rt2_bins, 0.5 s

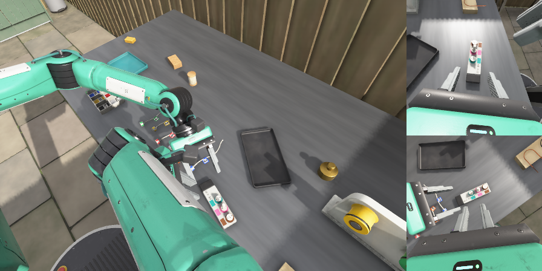R 454 -254 970, 36 -24 -90, -54 -84 1, 26. L 529 -217 889, -25 -65 -71, -93 36 0, 62. Camera 349 -451 1457, 38 46 -80, 68 -73 -9

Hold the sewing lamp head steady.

0 138 107 83 98 82 131 195 127 124 119 124 130 135 112
